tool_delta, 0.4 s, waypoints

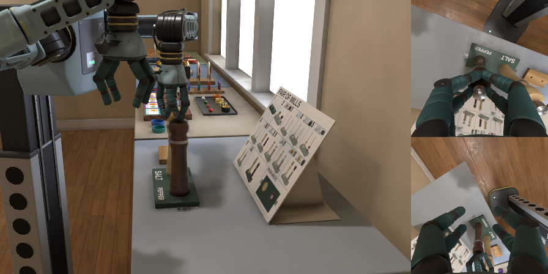R -160 200 873, 0 100 0, -95 0 32, 48, tips 18 -32 131, 19 32 131, -19 32 131, -19 -32 131. L -84 296 1105, 0 100 0, -44 0 90, 0, tips 19 9 127, 19 -5 125, -19 -17 131, -19 17 131. Base. Camera 542, 0 31 95, 100 -1 0

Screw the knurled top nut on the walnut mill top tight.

R500500500500500500499t500500500i500500500m500500500r500500500 L500504500500500524500t500490494i500515490m500528485r500471485 B500500500
